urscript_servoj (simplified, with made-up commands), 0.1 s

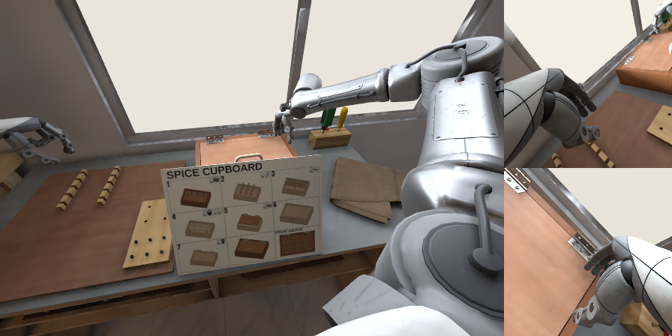R joints 87 84 -106 97 80 -40 45, 675 -509 145, -13 2 -99, 99 -10 -13, 70, tips 12 8 134, 25 94 136, 7 94 135, -11 94 131. L joints 59 44 -23 84 84 -74 -7, 763 192 261, 1 -29 -96, -66 71 -22, 24, tips 15 -30 134, 26 -70 135, 6 -70 136, -11 -44 71. Torso joints 685. Base. Head -30 41. Camera 128 -43 591, 65 -38 -66, -50 -87 0
right: servoj([1.5268, 1.4733, -1.8434, 1.6988, 1.3957, -0.7039, 0.7904])
right: rq_move(84)
right: set_thumb([0.012, 0.008, 0.134])
right: set_index([0.025, 0.094, 0.136])
right: set_middle([0.007, 0.094, 0.135])
right: set_ring([-0.011, 0.094, 0.131])
left: servoj([1.0335, 0.7722, -0.4046, 1.4748, 1.4713, -1.2978, -0.1179])
left: rq_move(195)
left: set_thumb([0.015, -0.030, 0.134])
left: set_index([0.026, -0.070, 0.135])
left: set_middle([0.006, -0.070, 0.136])
left: set_ring([-0.011, -0.044, 0.071])
set_torso([0.685])
set_base([0.000, 0.000, 0.0000])
set_head([-0.5247, 0.7171])

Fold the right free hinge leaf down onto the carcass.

right: servoj([1.4975, 1.4299, -1.8352, 1.6250, 1.4139, -0.6686, 0.7604])
right: rq_move(85)
right: set_thumb([0.012, 0.008, 0.133])
right: set_index([0.025, 0.093, 0.136])
right: set_middle([0.007, 0.093, 0.135])
left: servoj([1.0329, 0.7727, -0.4042, 1.4761, 1.4718, -1.2979, -0.1173])
left: rq_move(196)
